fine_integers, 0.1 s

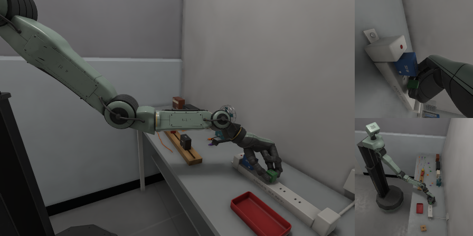R 867 -146 896, 23 -67 -70, 96 28 6, 22, tips 15 34 148, 31 74 150, 8 76 150, -13 52 67. Base. Camera 458 -574 1287, 15 92 -36, 99 -15 3
86687,-14570,89560,14794,19171,-5542,2159,1451,3397,14813,3056,7368,14960,779,7563,14976,-1345,5163,6730,0,0,0

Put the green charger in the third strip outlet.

86411,-14727,88250,14859,19290,-5671,709,2258,6105,13940,2828,6173,14490,725,6154,14355,-1344,5171,6732,6,0,1
